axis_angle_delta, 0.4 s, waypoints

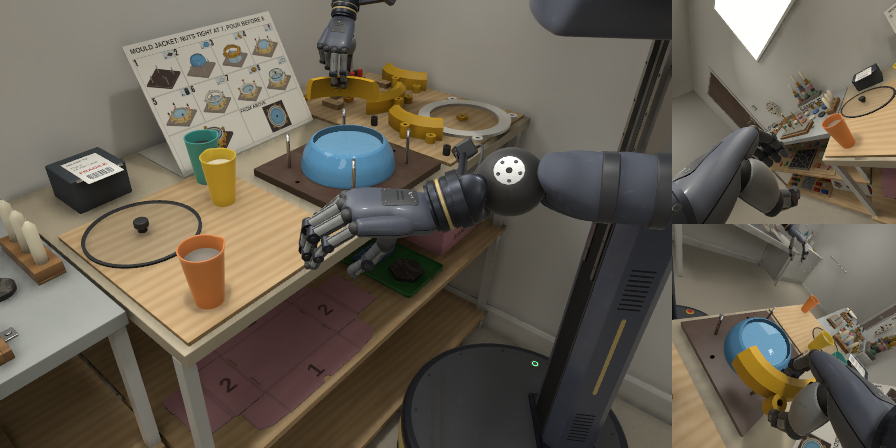R 467 -361 962, 0 -1 -100, 14 99 -1, 34, tips 15 20 124, 23 66 125, 6 72 125, -10 42 56, -22 42 51. L 374 354 992, 50 7 -87, -86 -11 -50, 44, tips 15 -18 124, 21 -76 125, 4 -77 125, -12 -77 121, -27 -78 109. Base. Camera 291 866 1396, 13 -82 -56, -99 -15 -1

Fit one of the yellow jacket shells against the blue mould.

right position: -0.6 3.8 -1.2; rotation: 0.03 0.04 1.00 8.1; gripper: 1.9; thumb: 0.4 3.5 -1.2; index: -0.1 -1.7 -0.6; middle: -0.1 -1.6 -0.6; ring: 0.0 0.0 0.0; little: 0.0 0.0 0.1
left position: 0.0 0.0 0.0; gripper: 4.4; thumb: 0.0 0.0 0.0; index: 0.0 0.0 0.0; middle: 0.0 0.0 0.0; ring: 0.0 0.0 0.0; little: 0.0 0.0 0.0
base: 0.0 0.0 0.0
